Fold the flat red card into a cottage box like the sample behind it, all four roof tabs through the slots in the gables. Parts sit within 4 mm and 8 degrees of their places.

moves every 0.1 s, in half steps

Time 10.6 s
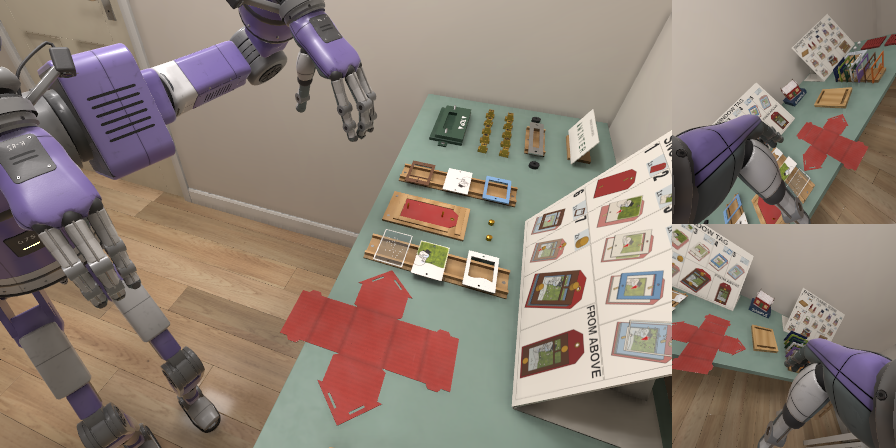C543 R435576321500600500571500429096t515488623i521606624m504606625r487607622e380527273 L496570383500600500429500571096t515512623i521394624m504394625r487393622e460572453

hold
R500506500e507516496 L500506500e505512495
R500522500e522548489 L500522500e514534487
R502538499e531574486 L502538499e519554483
R502548499e531580486 L502548499e517564484
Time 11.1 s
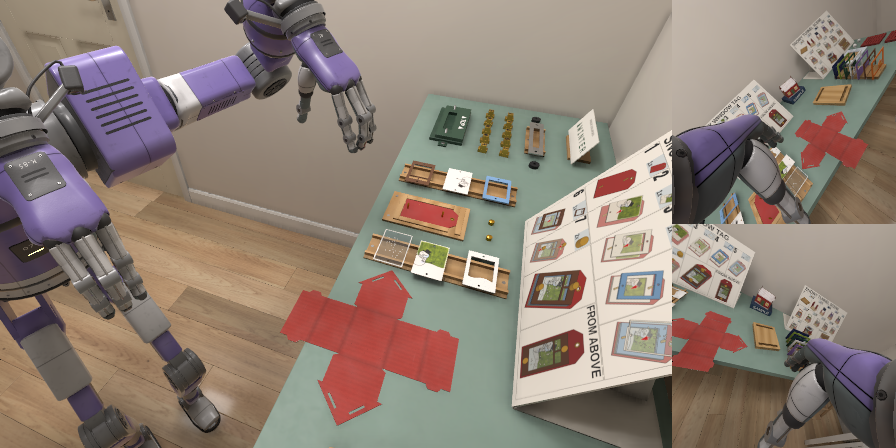C543 R436582321500600500571500429096t515488623i521606624m504606625r487607622e384536271 L496576383500600500429500571096t515512623i521394624m504394625r487393622e462579451

R502554499501500502500e524572488 L500550500e514564485
R502554499503500503500e515562490 L498546501e514562485
R503542497e508548492 L500534500e517554482
R501524496e503530497 L499520502e517538484
Re500510500 L499504502e508516488
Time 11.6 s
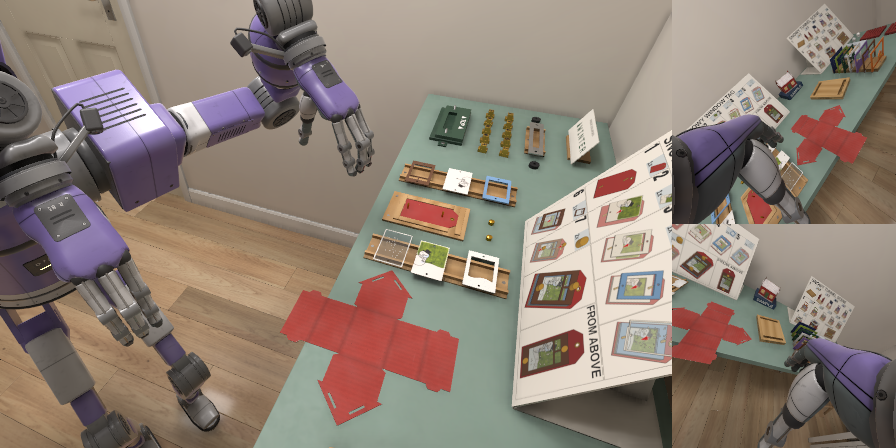C543 R436593320499600502571502429096t515488623i521606624m504606625r487607622e388551269 L496586384500600500429500571096t515512623i521394624m504394625r487393622e466594447

hold
hold
R500504500501500502500
hold
R500500500500500500500 B499502505
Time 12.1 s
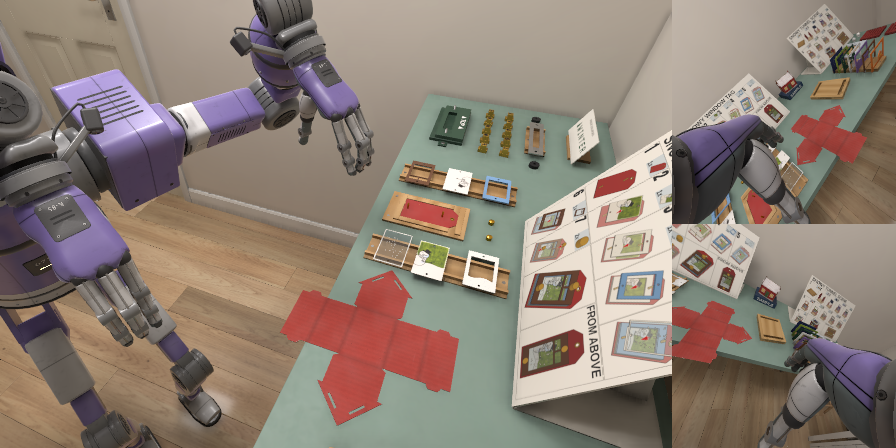C543 R436593320498600502571503429096t515488623i521606624m504606625r487607622e388551269 L496585384500600500429500571096t515512623i521394624m504394625r487393622e466594446

B497505517
R501500502 B494510533
B491515548
B488519560
B486521567
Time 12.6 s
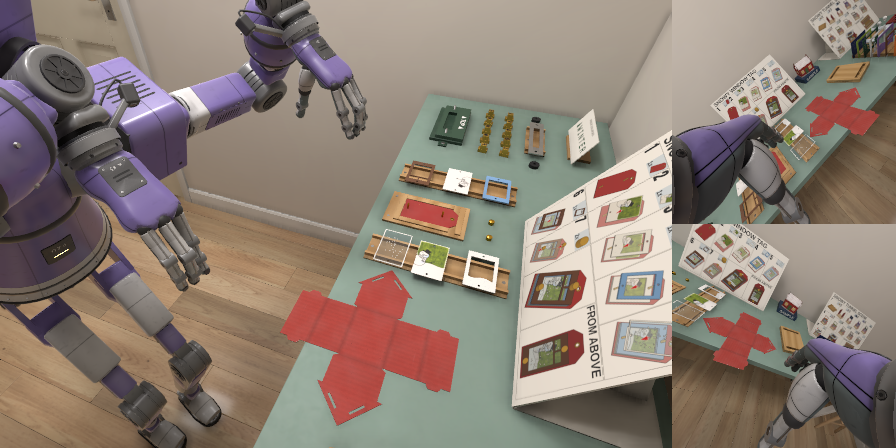C543 R445593341498600502581503442096t515488623i521606624m504606625r487607622e403551280 L494586413500600500419500559096t515512623i521394624m504394625r487393622e457594467

B486521570
B486521568
B488519560
B491515549
B494510536
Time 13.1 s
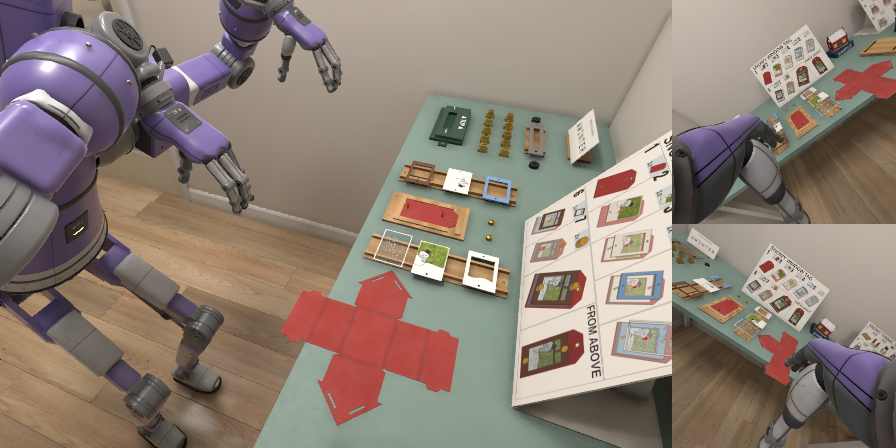C543 R452593372497600501592503461096t515488623i521606624m504606625r487607622e426551305 L483586454500600499408500539096t515512623i521394624m504394625r487393622e434594498

B496506520
hold
hold
hold
hold
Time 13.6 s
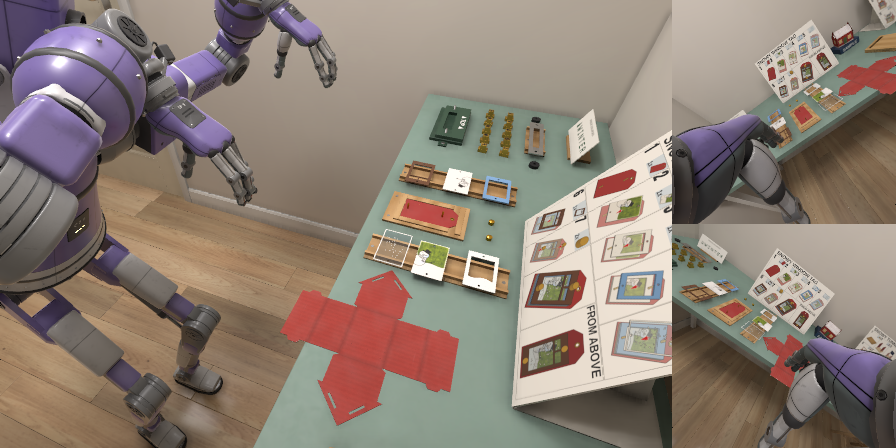C543 R452593375497600501593503463096t515488623i521606624m504606625r487607622e428551309 L482585457500600500407500537096t515512623i521394624m504394625r487393622e430594503

hold
hold
Lt517491502i501493497m500497500
Lt548461497i502480490m500484497r499493498
Lt558431479i504471482m500471491r498479491
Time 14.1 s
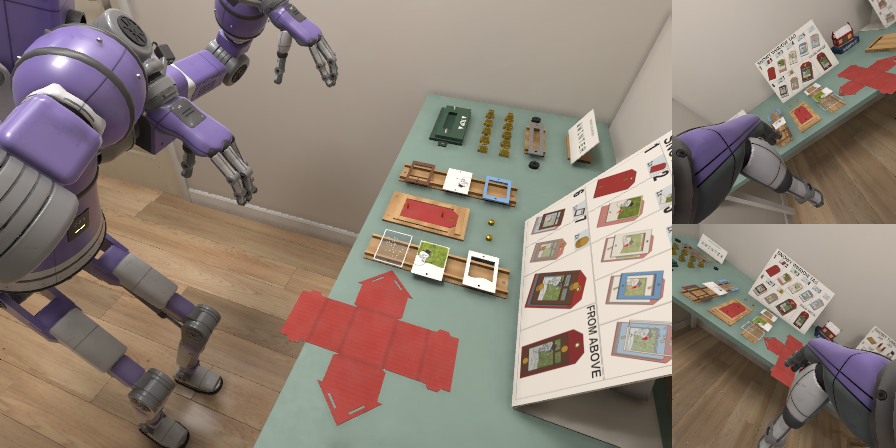C543 R452593375497600501593503463096t515488623i521606624m504606625r487607622e428551309 L482585457500600500407500537092t552489624i522381618m504382624r487388620e430594503

Lt535414459i505470476m500463482r497474486
Lt497424456m500472481r496474481
Lt481453472
Lt485479486i500497497m501495494r499494495
Lt492493495i499506505m501501502r500500501
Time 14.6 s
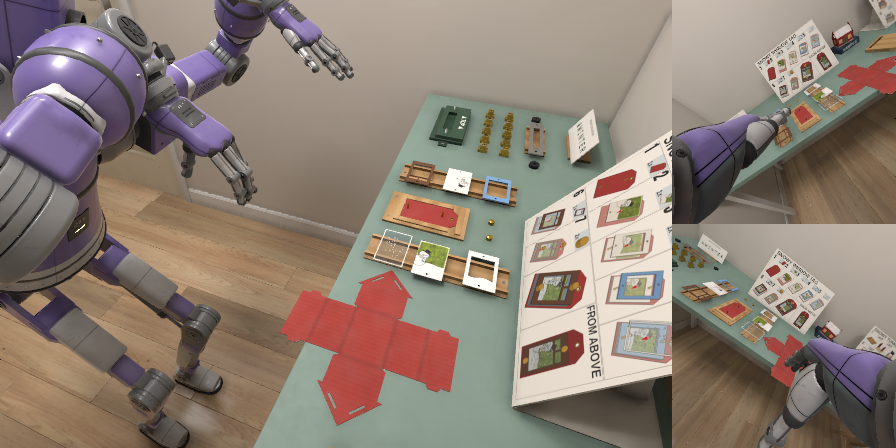C543 R452593375497600501593503463096t515488623i521606624m504606625r487607622e428551309 L482585457500600500407500537030t561399575i526360601m504348603r483358601e430594503

Lt499500500i498528513m500520513r501511509
Lt501503504i497549509m500545515r502533514
Lt504506505i498548496m500555504r503551506
Lt504505503m500542494r503547495
Lr501525492
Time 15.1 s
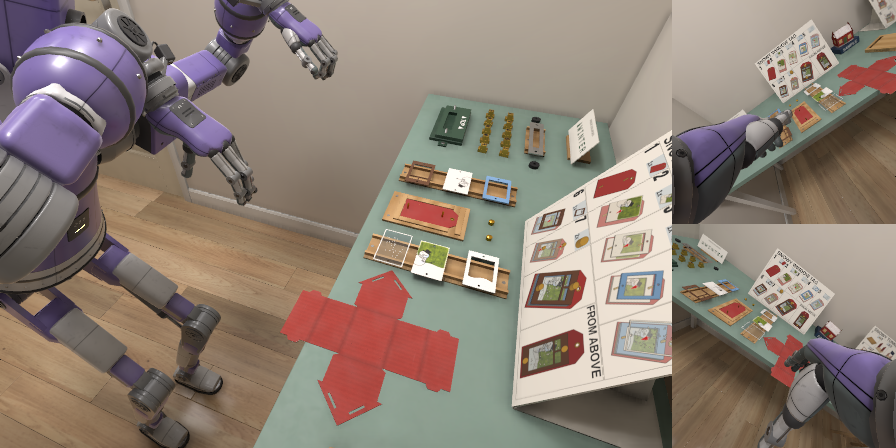C543 R452593375497600501593503463096t515488623i521606624m504606625r487607622e428551309 L482585457500600500407500537000t563403579i523418606m504411613r487416609e430594503

Lt502502501m500508497
Li500501499r500503498
hold
Ri499500500m500493500r500499500
Ri497500500m500467494r500480501
Ri495500500m501445473r501448487
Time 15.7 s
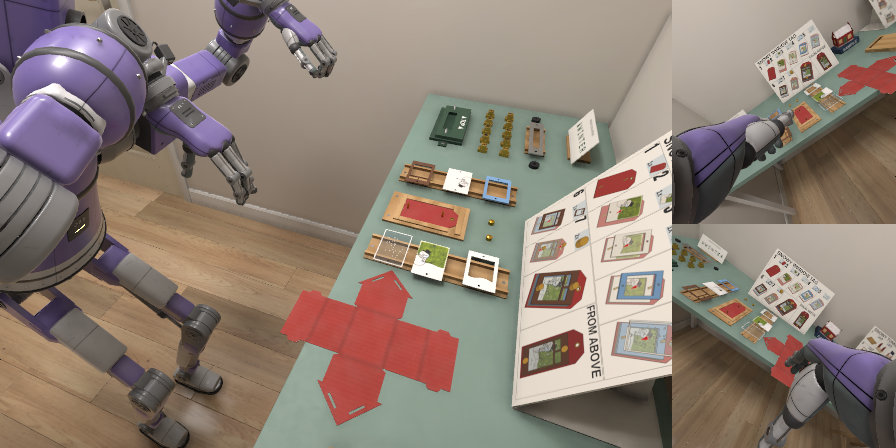C543 R452593375497600501593503463096t515488623i520606624m504593625r487600622e428551309 L482585457500600500407500537000t564405580i523420605m504416611r487421606e430594503

Rm502451457r502438457
Ri497500500m502475462r502461448
Rm501493480r502488463
Rm500498493r501499488
Rm500499495r500500495
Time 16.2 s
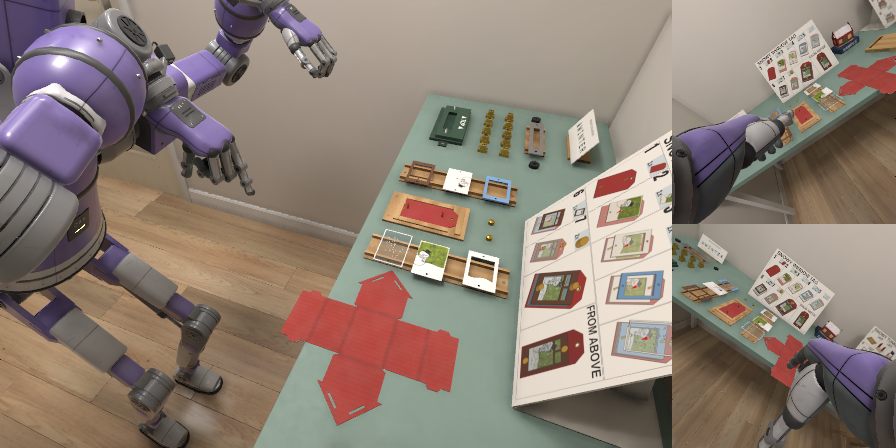C543 R452593375497600501593503463072t515488623i515605624m506544578r490540569e428551309 L482585457500600500407500537000t564405580i523420605m504416611r487421606e430594503

hold
hold
L502502499498500499500
L505504495498498501500
L510506492496498501500
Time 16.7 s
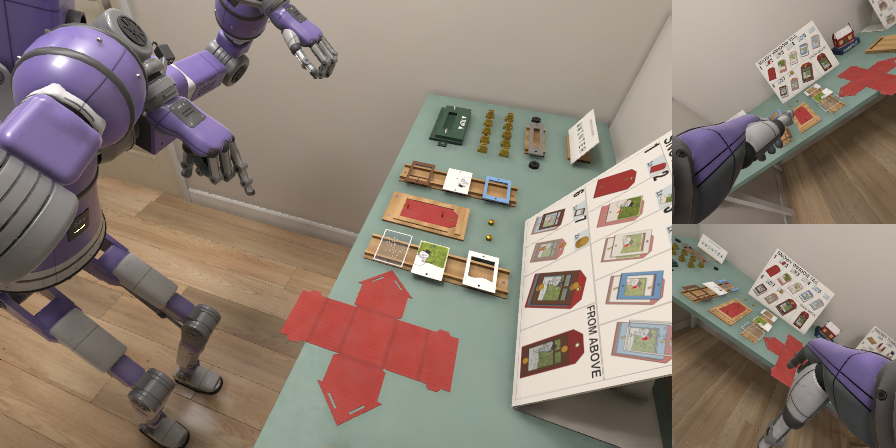C543 R452593375497600501593503463072t515488623i515605624m506543575r490540566e428551309 L482586456500600499407500537000t564405580i523420605m504416611r487421606e430594503

L513508491494498500500e507510496
L514512487492496500500e510516494
L517512484491496502500e510512494
L520514481491496502500e510510494
L523516477489496501500e510514494
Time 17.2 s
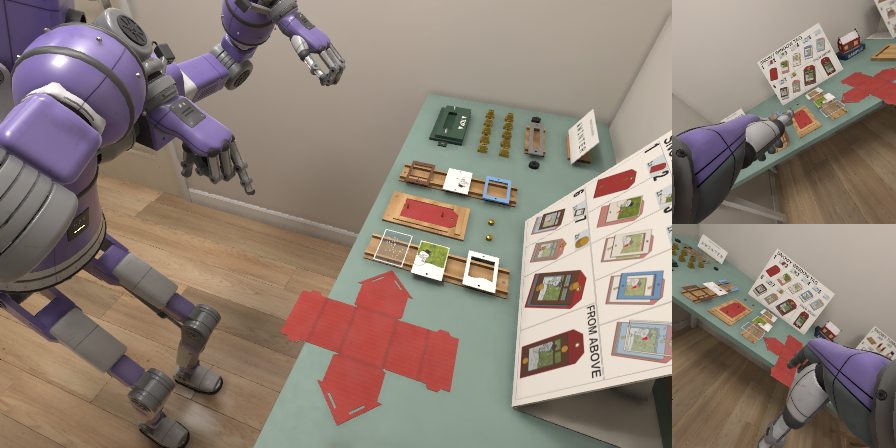C543 R452593375498600501593503463072t515488623i515605624m506543575r490540566e428551309 L486589452499600492406502534000t564405580i523420605m504416611r487421606e432597501

L526518472487496501500e512518493
L527516468487498501500e515516492
L527518464487498503500e520516487
L528520460487498503500e520516487
L531518455485498500500e520516487
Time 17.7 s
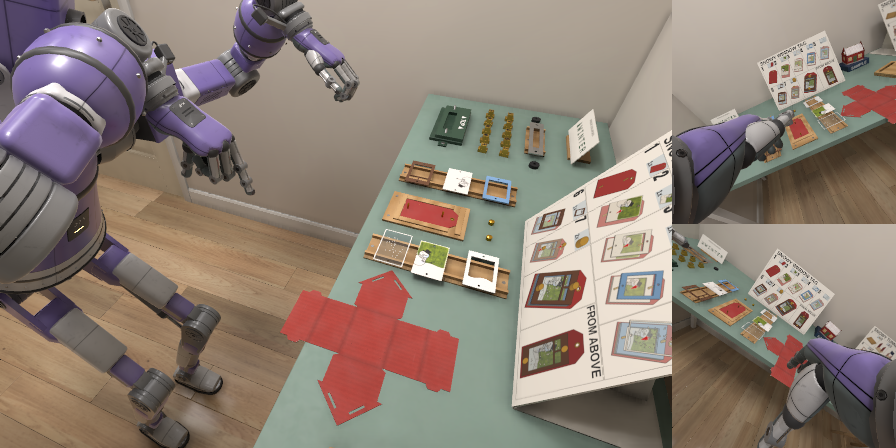C543 R452593375498600501593503463072t515488623i515605624m506543575r490540566e428551309 L493593444497598481405503531000t564405580i523420605m504416611r487421606e436601499

L531518448485498502500e528516481
L528516443487498503500e531512479
L529516440487500501500e531510479
L526516435487500501500e531508479
L524514434489502501500e531504479
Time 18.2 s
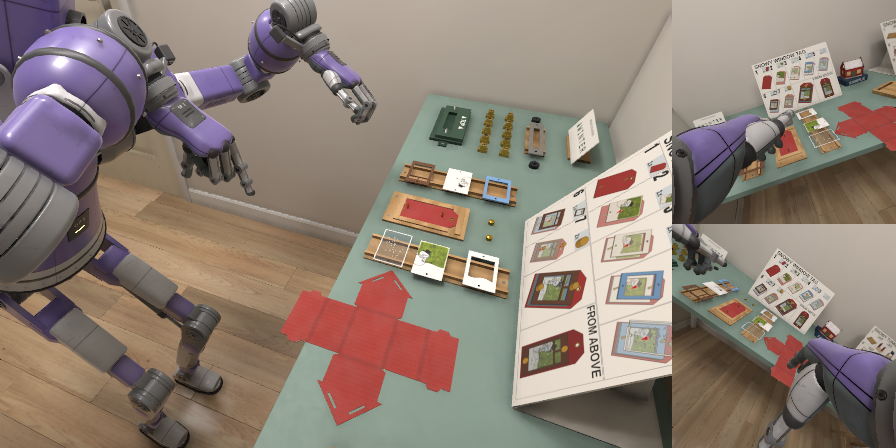C543 R452593375497600501593503463072t515488623i515605624m506543575r490540566e428551309 L502598427495595468405505529000t564405580i523420605m504416611r487421606e444603494

L521512433492502500500e531500477
L520510429492502498500e531498477
L516510428492502498500e532494476
L513510431492504498500e529490477
L512508435494504498500e526484480
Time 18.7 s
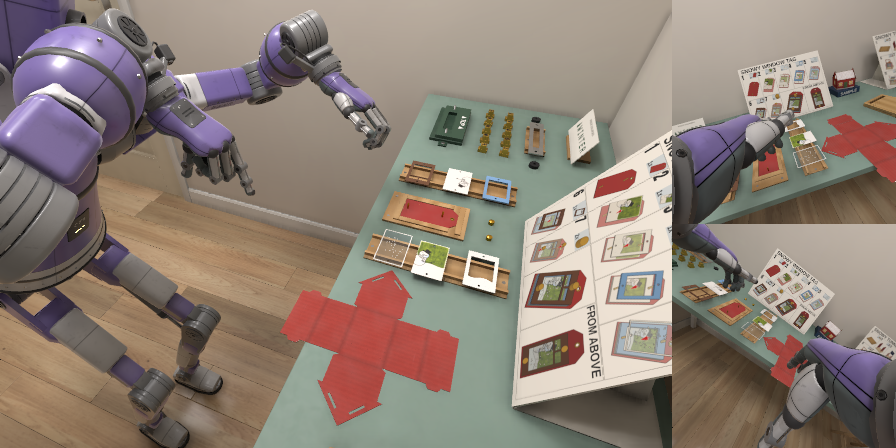C543 R452593375497600501593503463072t515488623i515605624m506543575r490540566e428551309 L506601408495592462406508532000t564405580i523420605m504416611r487421606e453601487

L509506438e526480480
L506506441499502498500e524478482
L505508445499504496500e522478481
L505508452e519478483
L503508457499502498500e517476484
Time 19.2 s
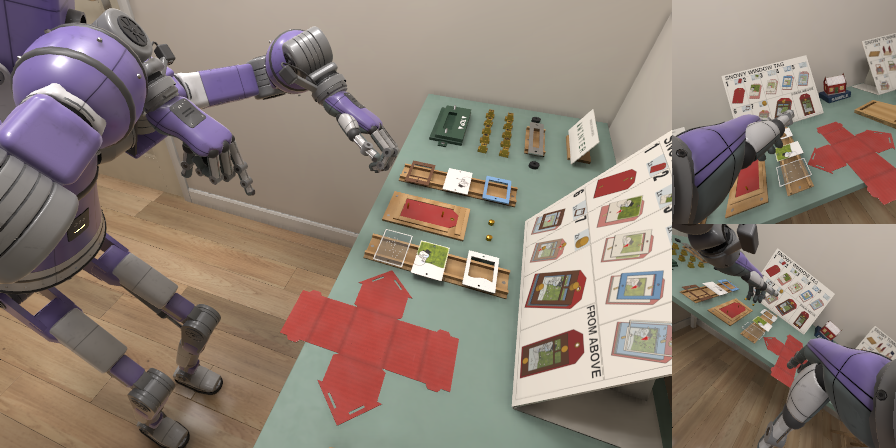C543 R452593375497600501593503463072t515488623i515605624m506543575r490540566e428551309 L508602392496592461407510534000t564405580i523420605m504416611r487421606e460596481

L504506464499502496500e511476491
L502506469501502496500e511476489
L501506473501500496500e508478492
L502506478501500496500e509484490
L503504482e506480493
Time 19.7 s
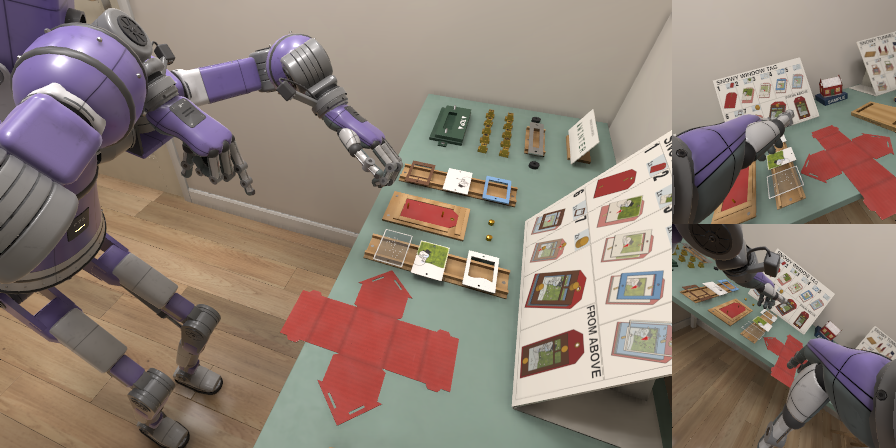C543 R452593375497600501593503463072t515488623i515605624m506543575r490540566e428551309 L509604384499593462407513535000t564405580i523420605m504416611r487421606e463590478

L501504488502500499500e506486493
L501502490e503486497
L500504494501500498500
L501500496
hold
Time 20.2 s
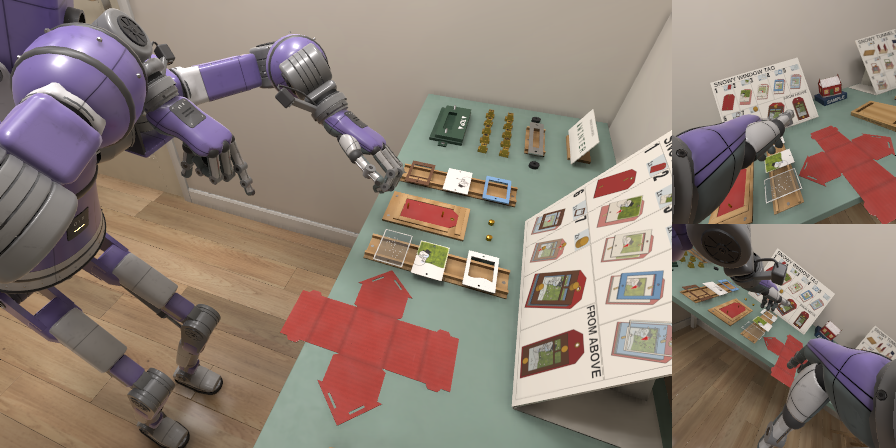C543 R452593375497600501593503463072t515488623i515605624m506543575r490540566e428551309 L509605382500593463408514535000t564405580i523420605m504416611r487421606e464587477

hold
hold
R517510482504500499500e484498477 L508504492502500499500
R538520461509498496500e475512449 L519510484505500497500
R555528443512496495500e476536431 L525514476505500497500
